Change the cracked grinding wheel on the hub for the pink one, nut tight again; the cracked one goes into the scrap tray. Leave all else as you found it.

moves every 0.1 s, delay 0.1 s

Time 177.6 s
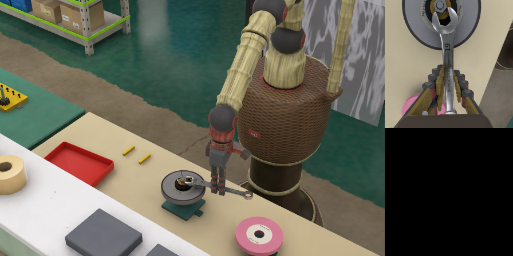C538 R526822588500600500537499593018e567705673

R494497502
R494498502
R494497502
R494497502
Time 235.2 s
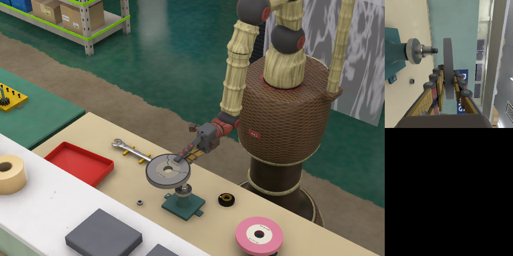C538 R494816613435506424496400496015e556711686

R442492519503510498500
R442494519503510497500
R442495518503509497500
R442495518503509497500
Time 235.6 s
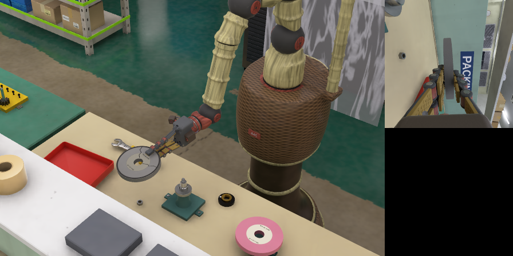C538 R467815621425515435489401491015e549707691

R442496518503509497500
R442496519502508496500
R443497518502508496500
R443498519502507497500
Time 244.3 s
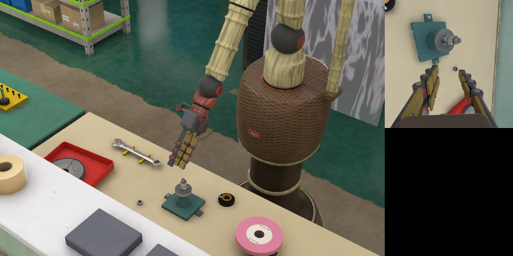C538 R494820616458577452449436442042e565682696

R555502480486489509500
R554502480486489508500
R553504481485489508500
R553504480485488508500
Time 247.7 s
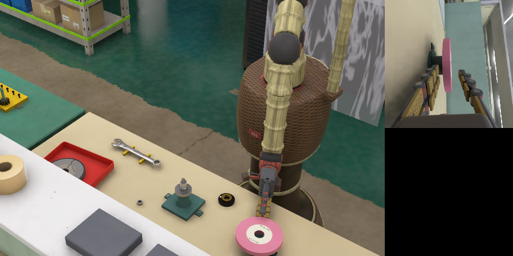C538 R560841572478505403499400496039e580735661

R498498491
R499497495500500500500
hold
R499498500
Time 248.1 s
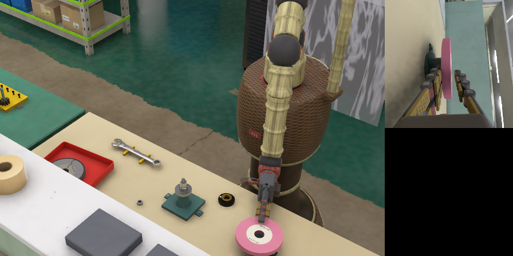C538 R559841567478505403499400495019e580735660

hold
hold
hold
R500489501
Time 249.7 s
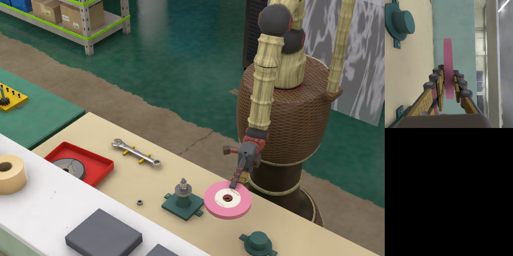C538 R537819585463504407499400497015e572715675

R455493536497511501500
R456495536497511501500
R457496535497510502500
R464500530498509502500
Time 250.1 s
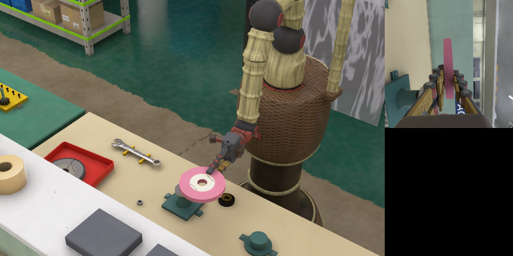C538 R517817601449501414499400499015e565714681

R472503522498507501500
R485509512498504501500
R494514505
R500518502
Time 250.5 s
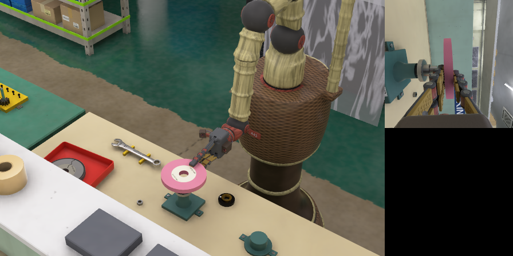C538 R506819610441499419500400501015e559717683

R500515502
R500508502
hold
hold
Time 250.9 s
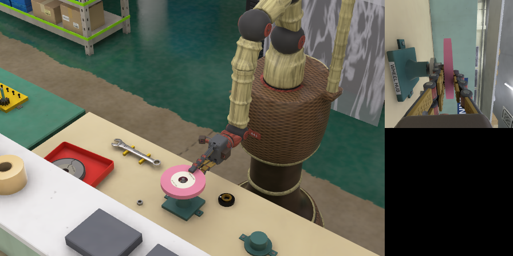C538 R505826610441499419500400501015e557723681

hold
hold
R500498500498500501500
R500499501
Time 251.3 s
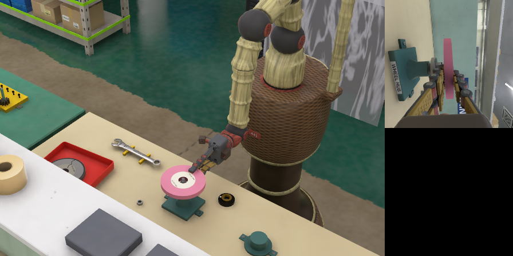C538 R505826610441499419500400500015e557723681

R500500501498500502500
R500501502
R501502502
R501502502
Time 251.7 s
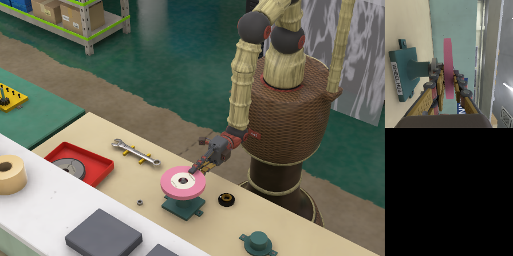C538 R505827610441498419502400501015e557725680

R500501501498500501500
R500502501
R500502502
R500503502
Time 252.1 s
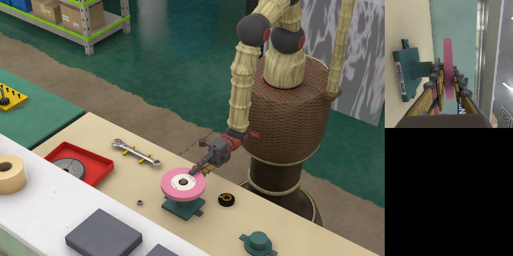C538 R506829610441497420502400502015e556728679

R499502501
R500502501
R500501501
R500502501
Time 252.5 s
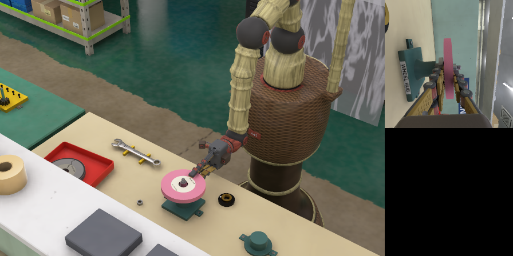C538 R506831610441497420502400502015e556729679

R500502501500500500518
hold
hold
hold
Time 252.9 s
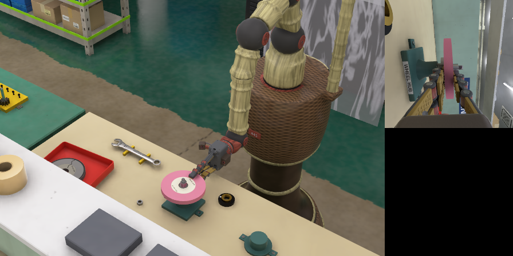C538 R506832610441498420502400502015e556730678

R500500502
hold
hold
hold
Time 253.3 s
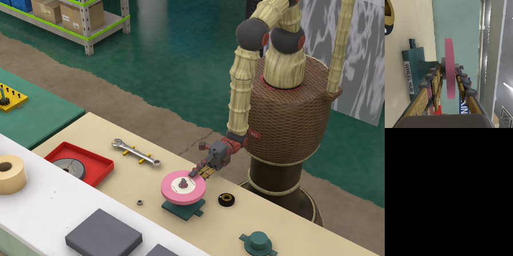C538 R506833610441498420502400502032e555731678

hold
hold
R506498510
R513499519500500500540
R521499528503500498540
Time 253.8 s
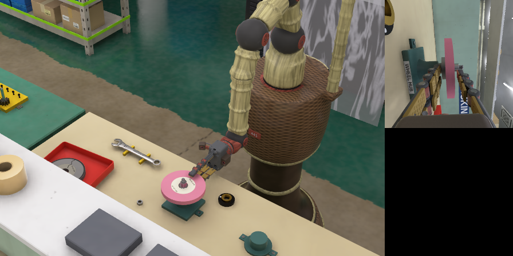C538 R506833611441497420502400502033e556731678

R523499529507500494540
R523497517516498489540
R522496503523497484540
R520494491528496481535
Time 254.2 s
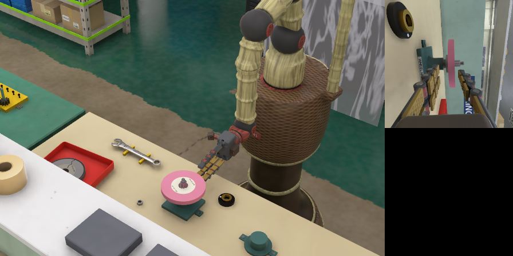C538 R515833621442511420494401491043e560721683

R520496487530495480500
R518495484530495480500
R517496484531495481500
R516496483531495481500
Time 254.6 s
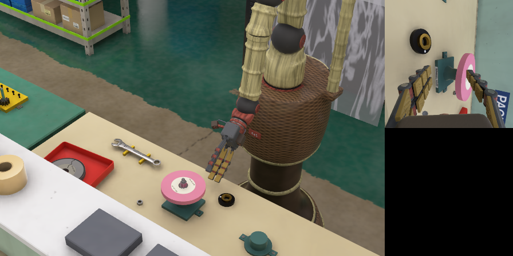C538 R523832616455555429471416454078e569693689

R516497482531495482500
R515499483532495483500
R515501483532495483500
R513504484531496484500
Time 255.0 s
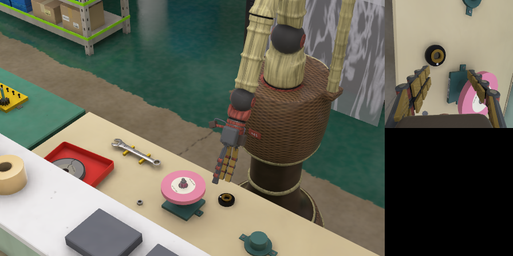C538 R529832609477588458458452423078e572682687

R512508486529497485500
R507511492522498489500
R504511498513499493500
R502506502505500497500
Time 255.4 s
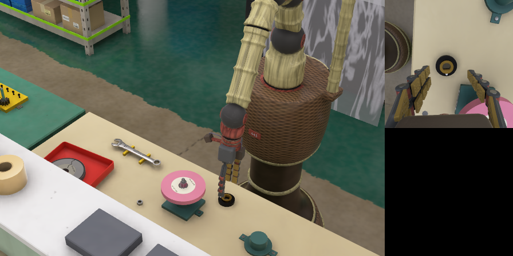C538 R534835603497600495456495410078e567689671

hold
hold
hold
hold
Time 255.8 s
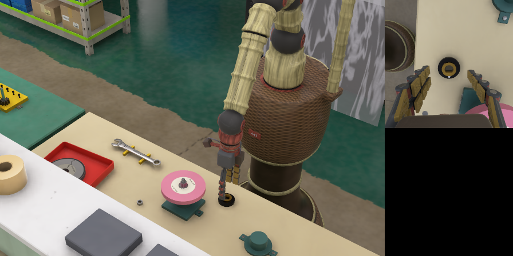C538 R534837603500600500456500410078e566691669

hold
R499505501500500500496
R500512501
R500519501
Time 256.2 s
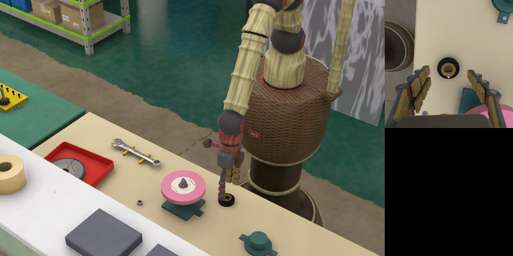C538 R534838603500600500456500410078e565691668

R500520501
R500518502
R500514501499501500460
R500507501499501500460
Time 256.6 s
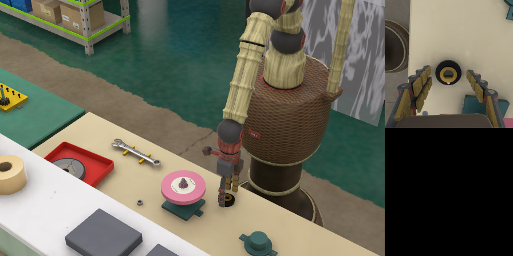C538 R534845603500600500456500410074e564696664

R500502501500499500460
R500498501500499500460
R500498501500499500460
R500498502500500500490
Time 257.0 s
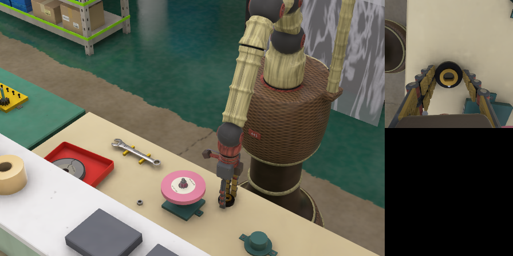C538 R534849603500600500456500410056e563698663

R500498502500500500490
R500498502500500500490
hold
R500498501
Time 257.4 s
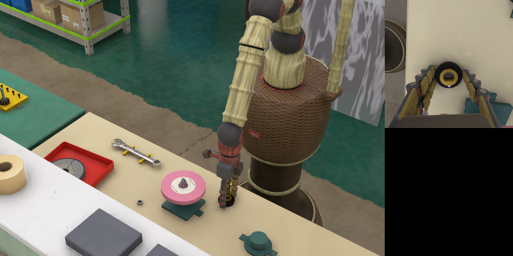C538 R534849603500600500457500410056e563698664

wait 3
R500492501
R500484501
R499472501
R498465502500501500500
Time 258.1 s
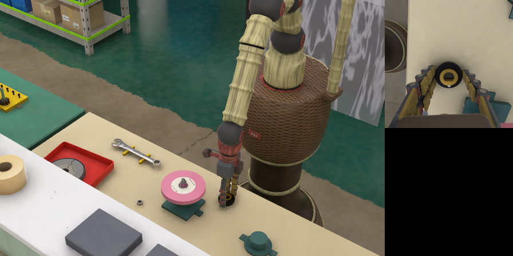C538 R534846603500600500457500410056e564696664

R494461501
R490461500500502500500
R485461499500502500500
R481462498500503500500
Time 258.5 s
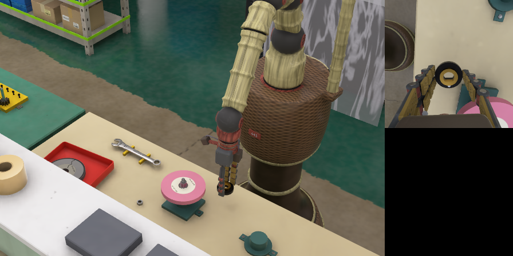C538 R532833603500600500455500411056e565689670

R475465498500504500500
R471469497500505500500
R466474496500505500500
R462479496500505500500
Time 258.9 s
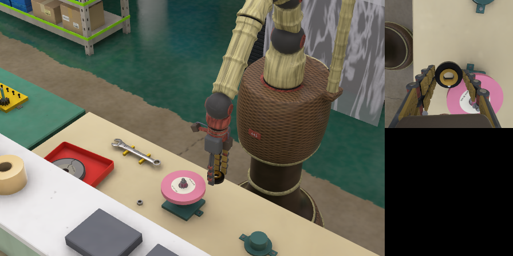C538 R523819601500600500451500413056e563685674

R459485496500506500500
R458489495500506501500
R463495496500505501500
R470500497499504501500
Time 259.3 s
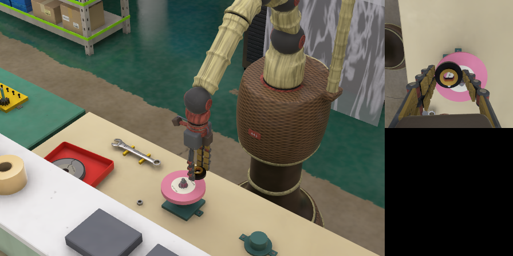C538 R509814599501600500445501417056e556687673

R480506499
R489508500
R496510501500501501500
R499510501
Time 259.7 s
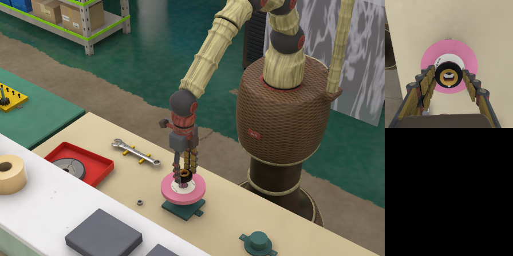C538 R497816597500600500441500419056e551691671

R500506501500500500500
hold
hold
hold
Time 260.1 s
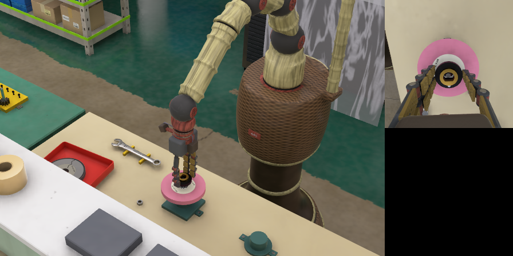C538 R497819597500600500441500420056e550693670

hold
hold
R501499502
R501500502
R501501502
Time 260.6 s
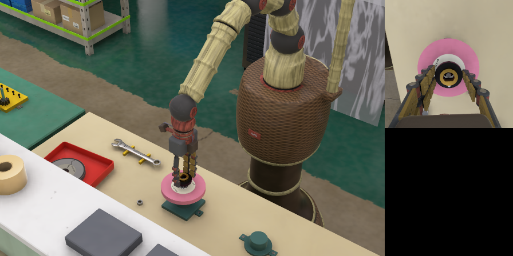C538 R497819598500600500441500420056e550693670

R500502502
R500503502
R500503502
R500503501
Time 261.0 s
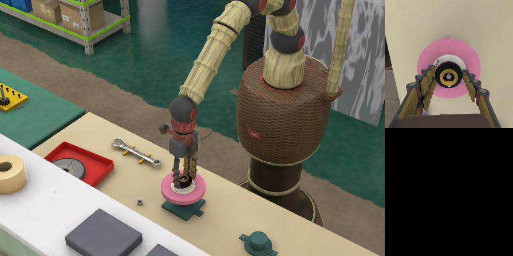C538 R497821598500600500441500420056e550694670

R500503501
R500503501
R500502502
R500502502
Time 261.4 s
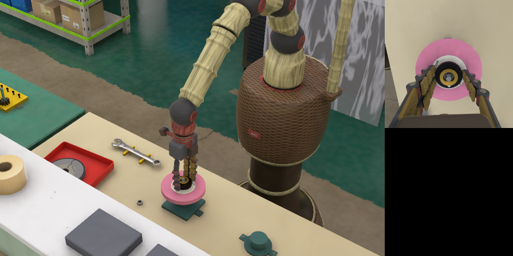C538 R497823598500600500441500420056e549695669

R500502501
R500502501500500500516
hold
hold
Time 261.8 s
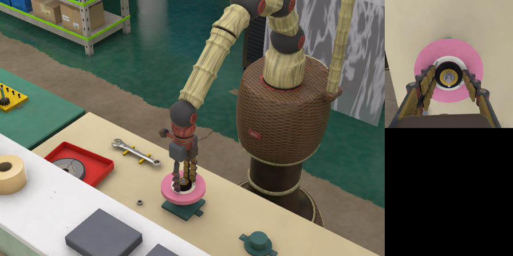C538 R497825598500600500441500420056e549696668

hold
hold
hold
hold
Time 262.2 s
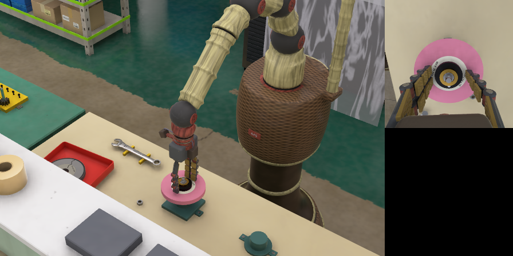C538 R497825598500600500441500420072e549696668

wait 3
R500490502
R500481502499500500462
R499474502
R496475502
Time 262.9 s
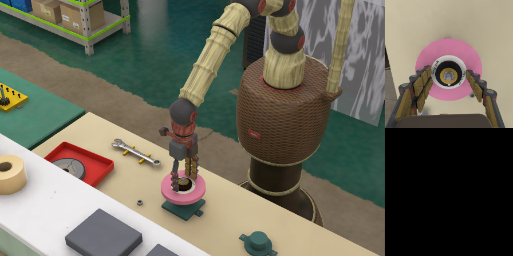C538 R497823598500600500441500420072e550694669

R484480502500501500500
R470487503501502500500
R457496504501503500500
R450504504500504500500
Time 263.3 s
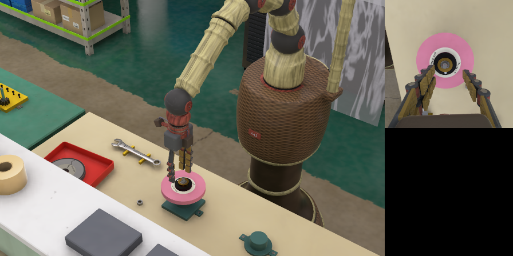C538 R493815598500600499440499420058e548693671

R449511504499504500500
R452517505500503500500
R459523504500502501500
R466528503
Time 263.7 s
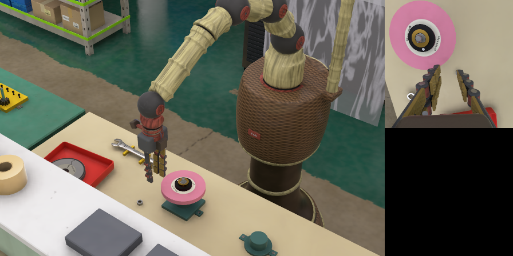C538 R471819599501600500436501423034e536703669

R476533503
R485535502
R494531502
R498521501499499501500
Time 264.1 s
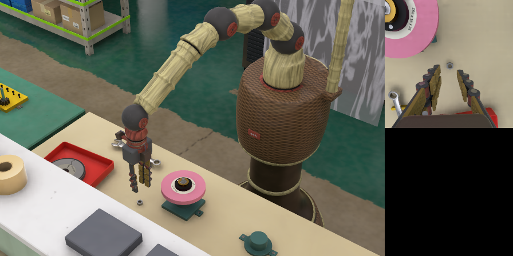C538 R460832600501600500435501424034e528715666

R501510501
hold
R501499501500500500500
hold
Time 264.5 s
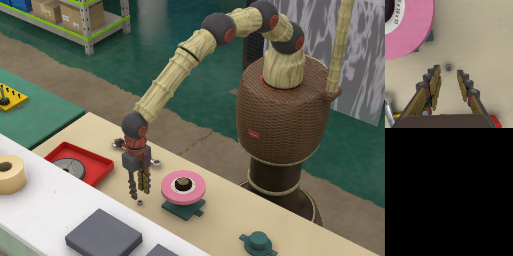C538 R459838600500600500436500423034e526718665

hold
R500504501500500500496
R500510501500501500500
R501517502
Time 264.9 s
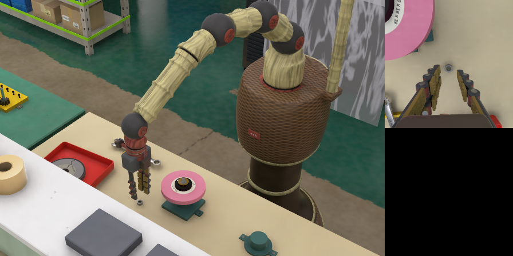C538 R459839600500600500436500423034e526719665

R500518501
R501517501499502500500
R500513501499502500484
R500506501
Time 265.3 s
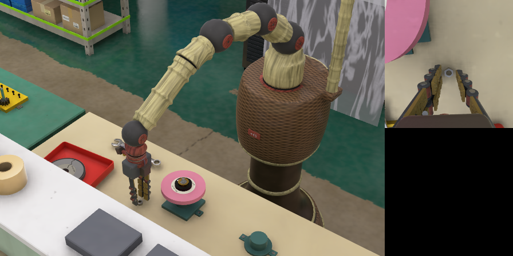C538 R459847600501600500434500425030e525723664

R501501501500499501500
R501498501
R501498502500499500500
hold
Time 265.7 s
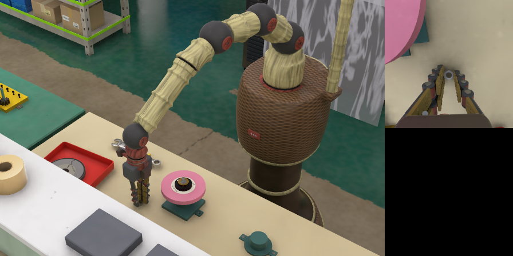C538 R459849600500600500434500425018e525724664

R500498501500500500495
hold
hold
hold
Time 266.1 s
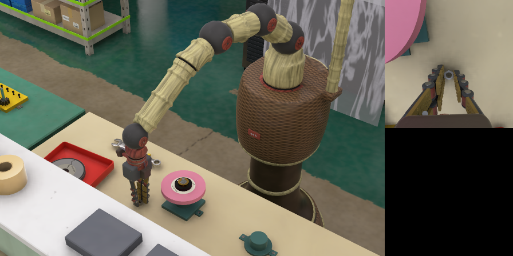C538 R459848600500600500434500424018e525724664

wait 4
R501498502
hold
hold
R501498501
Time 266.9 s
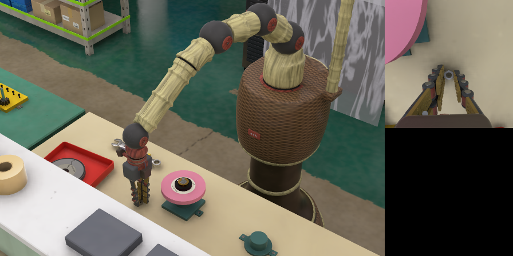C538 R460848600500600500434500424018e525724664

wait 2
R500488501500498500500
R501475501500495500500
R502459501500487500500
R508452502500479500500
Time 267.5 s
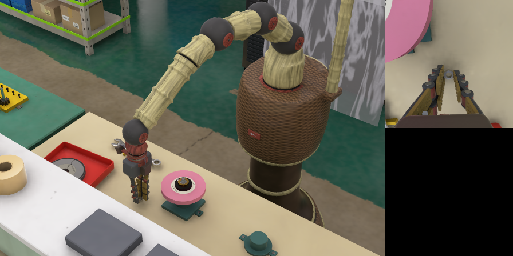C538 R459843600500600500438500421018e526722664

R520451500500472500500
R533455499500468500500
R543461499501466500500
R549466498501465500500
